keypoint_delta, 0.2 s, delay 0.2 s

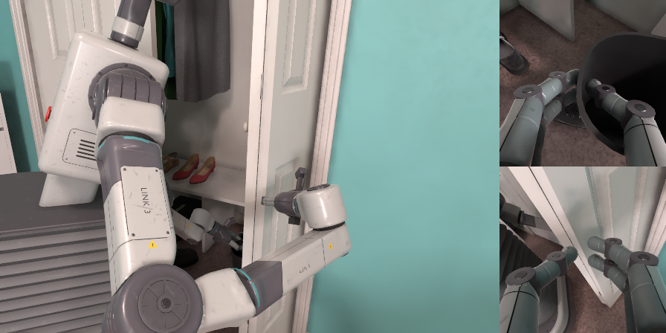R 87 406 798, -30 44 85, 95 22 22, 10, tips 0 -14 146, 12 13 147, -12 13 147. L 6 862 1273, 74 64 21, 28 0 -96, 3, tips 0 11 146, 12 -8 147, -12 -9 147. Camera 1153, 2 36 93, 100 -5 0

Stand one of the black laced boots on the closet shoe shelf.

R500500500496499499504501501t500499500i500500500m500500500 L497496504499499504501499495t500473484i500519489m500520489
